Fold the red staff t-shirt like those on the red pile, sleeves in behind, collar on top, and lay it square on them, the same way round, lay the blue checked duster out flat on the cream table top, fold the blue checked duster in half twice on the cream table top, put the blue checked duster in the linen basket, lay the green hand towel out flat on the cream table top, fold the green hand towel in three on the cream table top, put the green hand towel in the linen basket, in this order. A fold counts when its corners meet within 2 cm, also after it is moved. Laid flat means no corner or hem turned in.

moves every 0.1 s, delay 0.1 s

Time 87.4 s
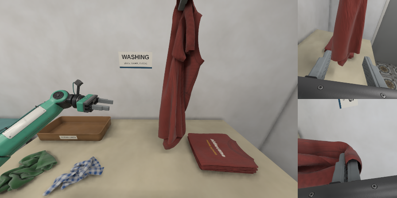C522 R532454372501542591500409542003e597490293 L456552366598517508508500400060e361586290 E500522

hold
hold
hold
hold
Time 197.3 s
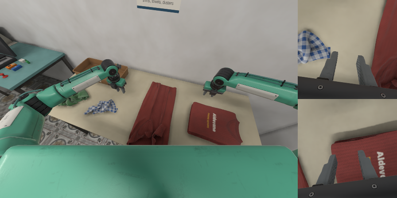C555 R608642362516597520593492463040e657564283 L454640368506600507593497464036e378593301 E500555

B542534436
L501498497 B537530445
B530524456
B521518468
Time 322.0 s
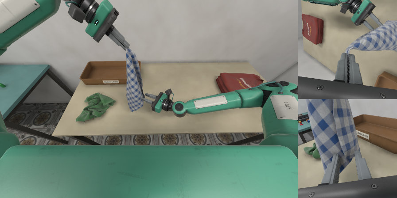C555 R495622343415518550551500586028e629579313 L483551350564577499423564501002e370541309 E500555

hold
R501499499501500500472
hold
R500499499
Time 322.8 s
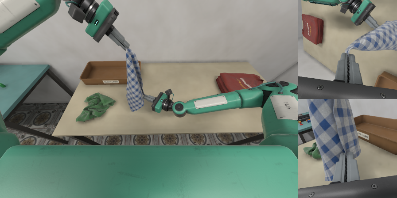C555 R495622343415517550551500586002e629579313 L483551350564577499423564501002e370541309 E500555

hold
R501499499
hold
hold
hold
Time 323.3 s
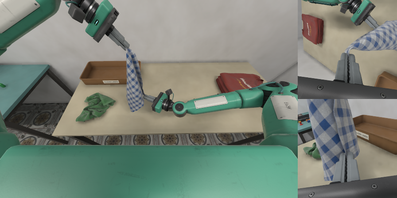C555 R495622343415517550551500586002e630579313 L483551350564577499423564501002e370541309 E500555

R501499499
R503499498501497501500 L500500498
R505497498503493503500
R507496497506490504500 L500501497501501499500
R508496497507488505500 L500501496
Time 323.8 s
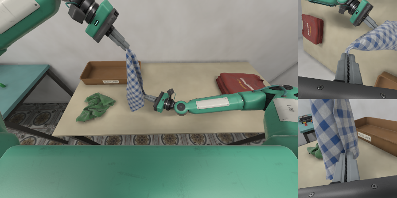C555 R497621343411513545545498589002e632581310 L483551350564576499424564501002e370541309 E500555

R508498498506489504500e513529471
R508500498504492502500e508515483 L500500497
R505499499504494502500e503497499 L500501498
R504499498504493502500e499481512 L500501498501501499500
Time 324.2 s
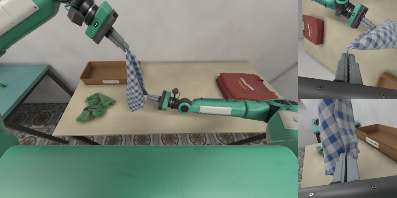C555 R500621342406506532532493594002e638591299 L482552349565576500424565502002e369541308 E500555

R505497497505490503500 L499501498
R508496496507487504500 L499501497
R510495496508485505500 L499501496
R512496496507485505500 L500501496501501499500
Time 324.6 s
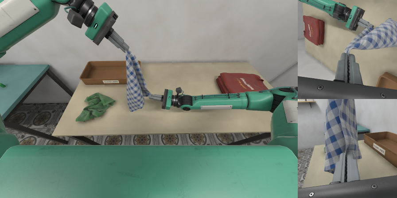C555 R503619342402498518518486597002e637579306 L482553349566575500425566503002e369542308 E500555

R512497496507485505500 L500501496
R511497496508485505500 L499501496
R511497496508485505500 L499502496501501500500
R512496496507486505500 L500502496501501499500
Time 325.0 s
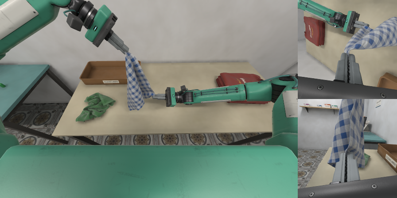C555 R509619341401490495497476597002e633570312 L482554348566575500425566504002e368543307 E500555

R512496497507486505500 L500502496501501499500
R512495497507485505500e486492513 L500503496501501499500
R512495496507485504500e487497511 L500504496
R512494496507485505500 L500504495501501499500
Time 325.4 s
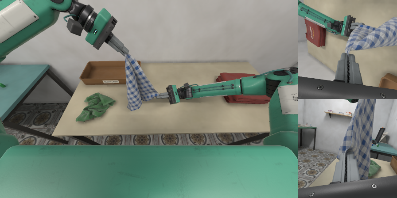C555 R514617339405485472479465591002e629566317 L482555346567574500426567507002e367545306 E500555

R513495496508485505500 L500503495
R513495497508486505500 L500503496501501499500
R512494497507486505500 L500503496
R513494497507485505500 L500503496501501499500
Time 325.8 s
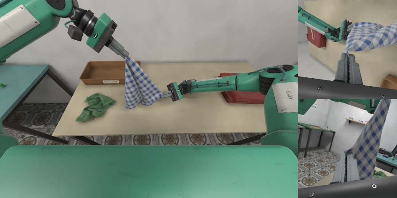C555 R520616339415482451463453581002e625566320 L482557345568573500427568508002e366546305 E500555

R516493496506486503500 L501505495501501499500
R520492495504489501500e501502499 L501507493501501499500
R525489494502492499500e509499494 L502509491502502499500
R530487493500493497500 L503511491503502498500
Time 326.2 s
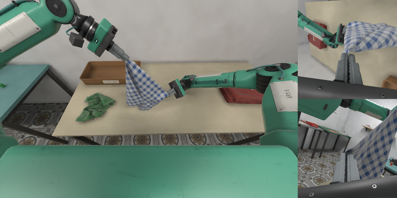C555 R527613337426484435451446569002e623566321 L482560343569572500428569510002e365548304 E500555

R531485493499494496500 L504513490502502498500
R530484493499494496500 L504514491502502498500e497507497
R529482493499493496500e515494488 L505516491502503498500e497506497
R529482494499493495500e515495487 L506516490502503498500e498509498
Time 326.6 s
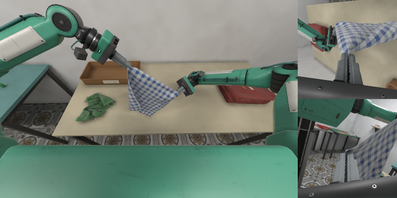C555 R540606335431487429442450565002e629560317 L484566340572570500431571515002e363551302 E500555

R529482493499494495500e512491490 L508517489502502498500
R527479493499494496500e509485492 L510518489503502498500
R526478493499493495500 L511520489503503497500
R526477494499493495500 L511520489503503497500
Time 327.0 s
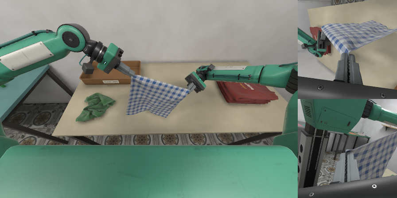C555 R552598333437491423433456560002e636555311 L488574335574568500434572520002e362555301 E500555

R524478494499493495500 L512521489502502498500
R522479493499493496500 L514520489502502498500
R518482494499494497500 L513516491502502498500
R513485496500495497500 L509512493502502499500
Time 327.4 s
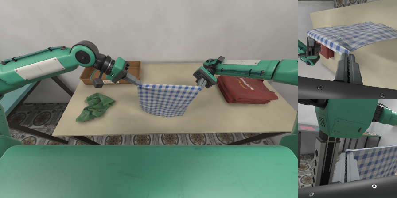C555 R562589330444494417425462553002e639549307 L493583331576565499437574525002e364560303 E500555

R507491497 L505507495
R503496498
hold
hold
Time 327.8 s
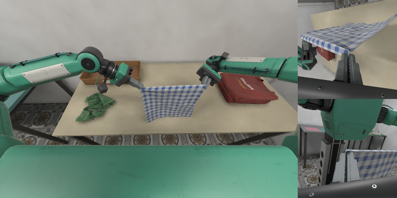C555 R565586330447495415422463551002e641547305 L496586330577564499438574527002e365562304 E500555

hold
hold
hold
hold
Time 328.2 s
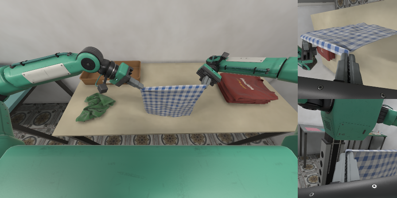C555 R565586330447495415422463551002e641547305 L496586330577564499438574527002e365562304 E500555

hold
hold
hold
hold
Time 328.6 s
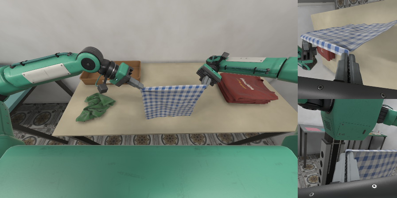C555 R565586330447495415422463551002e641547305 L496586330577564499438574527002e365562304 E500555

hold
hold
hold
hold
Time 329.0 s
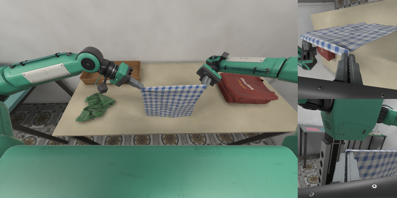C555 R565586330447495415422463551002e641547305 L496586330577564499438574527002e365562304 E500555

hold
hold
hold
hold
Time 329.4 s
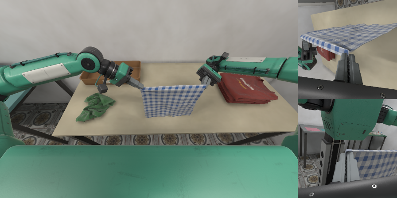C555 R565586330447495415422463551002e641547305 L496586330577564499438574527002e365562304 E500555

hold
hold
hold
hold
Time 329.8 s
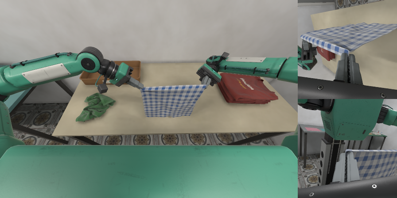C555 R565586330447495415422463551002e641547305 L496586330577564499438574527002e365562304 E500555

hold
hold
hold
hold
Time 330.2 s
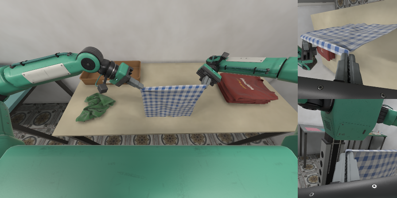C555 R565586330447495415422463551002e641547305 L496586330577564499438574527002e365562304 E500555

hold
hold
R501499499499502497500 L500499499
R502499498498504494500 L502499499e502497503
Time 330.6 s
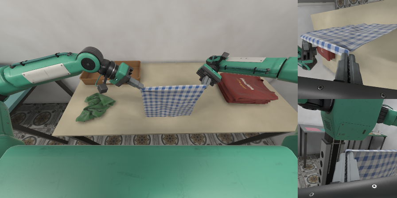C555 R565586330447496415422464551002e641547305 L496586330577564499438574527002e365562304 E500555

R504499497497507491500e511503486 L504499498499499501500e503496504
R506500496497509488500 L506499497e504497506
R507500496497510487500 L507500496499499501500
R506500497497510486500e514499480 L507499496
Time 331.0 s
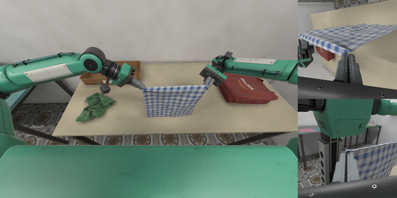C555 R567586329438501422424478561002e645547300 L498586329576565499438574525002e366561306 E500555

R505500497496510486500e515504478 L507499497
R505499497496510487500 L507499497499499500500
R505499497497510487500 L507500496
R505500497497510487500 L507500496499499501500
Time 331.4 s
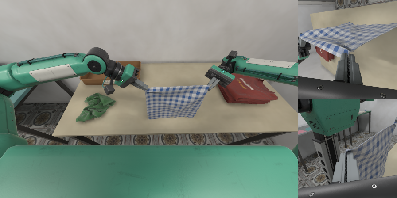C555 R570587328428511431431496572002e652547290 L501587328576565499437574523002e369561309 E500555

R506500496496510487500 L507500496
R507500496496510486500 L507500497
R506499496497510486500e509503480 L507500496499499500500
R506500497497509487500 L506500496
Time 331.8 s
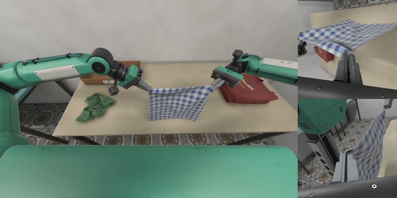C555 R573587327422523442443514581002e656545281 L505587327575566499436574522002e372560312 E500555

R506500497496510487500 L506500496499499501500
R506500497496510487500 L507499497
R507500496497510487500 L507499496
R507500496497509486500 L507500496499499500500
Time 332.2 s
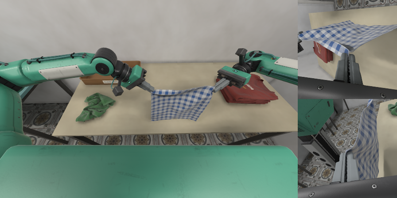C555 R575587326420534451458526587002e660546272 L508587326575566499435573520002e375560315 E500555

R507500496497509486500 L507500496
R507500496496509487500 L507500497499499500500
R507501496496510487500 L507501497
R507502497497510486500 L507502496
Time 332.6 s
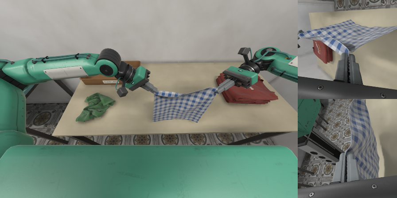C555 R579588325423550461479539590002e662546264 L512587325575567499435574518002e378560317 E500555

R508503497497510486500 L507503495e509498506
R507502496497510487500 L508503496
R507502496496509487500 L508502496
R508502496496509487500 L508502496
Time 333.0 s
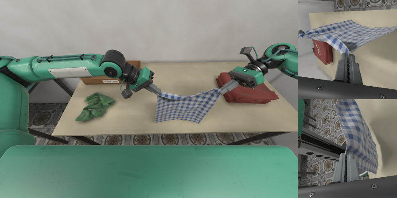C555 R583588324429563470501545589002e664548257 L515588324575567499435574518002e381558320 E500555

R508503496497510486500 L507503496
R508503496497510486500 L507503496
R508502496496509487500 L508503496
R508503496496509487500 L508503496
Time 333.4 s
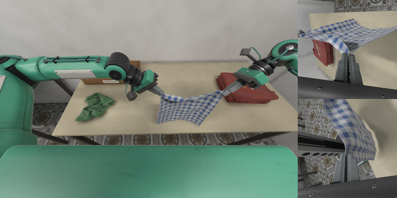C555 R587590323439576475523547585002e664549254 L519590323575567499435574518002e385559323 E500555

R509503496497510486500 L508503496
R508503496497509487500 L507504497
R506507500497507490500 L505508500
R504513505498504493500 L503513505
